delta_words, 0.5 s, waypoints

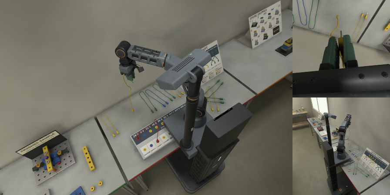R -198 780 717, 1 99 -14, -44 -12 -89, 12. Base. Camera 1287, -11 81 58, 99 13 0

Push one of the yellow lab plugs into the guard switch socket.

R left 69 down 21 away 54 tipaway 18 cw 25 tipleft 11 close 12 B500500500
